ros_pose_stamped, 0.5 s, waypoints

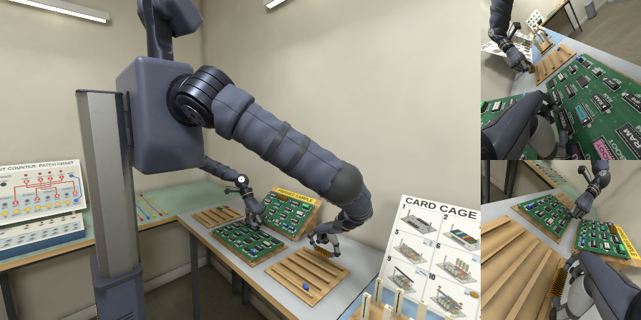R 509 -266 30, 0 0 -100, -1 100 0, 34, tips 15 13 112, 15 79 111, 7 45 63, -10 42 56, -22 41 51. L 444 49 22, 0 0 -100, -1 100 0, 22, tips 16 -21 107, 17 -73 108, 6 -43 73, -10 -40 65, -21 -39 58. Base. Camera -169 -650 506, 60 78 -18, 79 -61 0
right_pose: {position: {x: 0.5094, y: -0.2659, z: 0.0303}, orientation: {x: 0.006, y: -1.000, z: -0.001, w: 0.001}}
right_gripper: {position: 0.0337}
right_thumb: {thumb_x: 0.0153, thumb_y: 0.0132, thumb_z: 0.1121}
right_index: {index_x: 0.0154, index_y: 0.0788, index_z: 0.1112}
right_middle: {middle_x: 0.0066, middle_y: 0.0451, middle_z: 0.0628}
right_ring: {ring_x: -0.0096, ring_y: 0.0423, ring_z: 0.0561}
right_little: {little_x: -0.0218, little_y: 0.0411, little_z: 0.0514}
left_pose: {position: {x: 0.4444, y: 0.0488, z: 0.0216}, orientation: {x: 0.003, y: -1.000, z: 0.001, w: 0.001}}
left_gripper: {position: 0.0219}
left_thumb: {thumb_x: 0.0163, thumb_y: -0.0211, thumb_z: 0.1070}
left_index: {index_x: 0.0165, index_y: -0.0728, index_z: 0.1077}
left_middle: {middle_x: 0.0064, middle_y: -0.0434, middle_z: 0.0733}
left_ring: {ring_x: -0.0097, ring_y: -0.0399, ring_z: 0.0646}
left_little: {little_x: -0.0212, little_y: -0.0394, little_z: 0.0582}
base: {forward: 0.0000, left: 0.0000, turn_left: 0.000}

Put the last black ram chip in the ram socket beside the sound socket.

right_pose: {position: {x: 0.5085, y: -0.2661, z: 0.0310}, orientation: {x: 0.002, y: -1.000, z: 0.001, w: -0.002}}
right_gripper: {position: 0.0189}
right_thumb: {thumb_x: 0.0150, thumb_y: 0.0202, thumb_z: 0.1112}
right_index: {index_x: 0.0164, index_y: 0.0722, index_z: 0.1105}
right_middle: {middle_x: 0.0066, middle_y: 0.0451, middle_z: 0.0627}
right_ring: {ring_x: -0.0097, ring_y: 0.0426, ring_z: 0.0559}
right_little: {little_x: -0.0211, little_y: 0.0403, little_z: 0.0513}
left_pose: {position: {x: 0.4447, y: 0.0495, z: 0.0265}, orientation: {x: 0.000, y: -1.000, z: 0.003, w: 0.000}}
left_gripper: {position: 0.0248}
left_thumb: {thumb_x: 0.0163, thumb_y: -0.0195, thumb_z: 0.1063}
left_index: {index_x: 0.0158, index_y: -0.0749, index_z: 0.1079}
left_middle: {middle_x: 0.0064, middle_y: -0.0435, middle_z: 0.0740}
left_ring: {ring_x: -0.0097, ring_y: -0.0399, ring_z: 0.0666}
left_little: {little_x: -0.0211, little_y: -0.0395, little_z: 0.0589}
base: {forward: -0.0002, left: 0.0000, turn_left: 0.000}
